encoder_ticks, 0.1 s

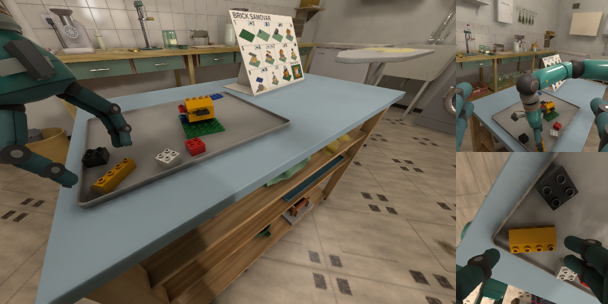R joints 94 35 -71 90 -89 100 -44, 430 -52 835, -24 -15 -96, 50 -87 1, 71, tips 0 -45 146, 12 44 147, -12 44 146. L joints 21 52 31 141 -72 54 -104, 377 175 1136, 46 -89 -7, -89 -46 4, 126, tips 0 75 145, 12 -74 147, -12 -74 147. Torso joints 432. Base. Head -46 38. Camera 163 -62 979, 55 -57 -61, -72 -70 0
3115,2446,1235,3077,1033,3183,1543,71,0,-45,146,12,44,147,-12,44,146,2288,2645,2399,3651,1226,2668,870,126,0,75,145,12,-74,147,-12,-74,147,432,0,0,2048,1526,2479

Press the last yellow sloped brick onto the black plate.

3095,2449,1227,3083,1016,3163,1532,72,0,-45,146,12,44,147,-12,44,146,2288,2645,2399,3651,1226,2668,870,126,0,75,145,12,-74,147,-12,-74,147,432,0,0,2048,1526,2479
